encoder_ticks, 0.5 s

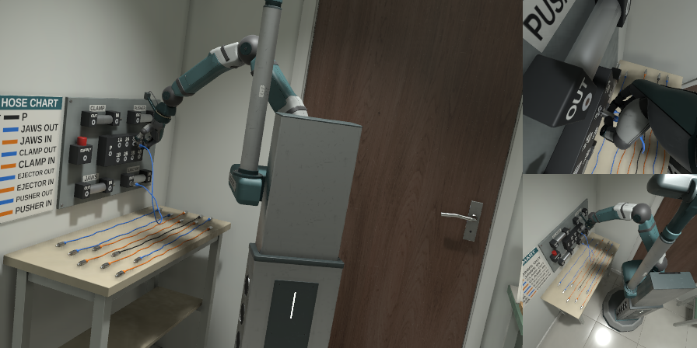R joints -52 34 95 27 101, 423 518 291, -20 70 -68, 68 -40 -61, 1, tips 16 36 106, 19 58 109, 6 45 63. Torso joints 746. Base. Camera -1550 428 602, 97 -19 -18, -17 -97 15
1454,2431,3131,2359,3199,1,16,36,106,19,58,109,6,45,63,746,0,0,2048

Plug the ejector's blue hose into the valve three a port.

1455,2427,3138,2356,3198,0,20,46,101,21,47,102,6,45,62,746,0,0,2048
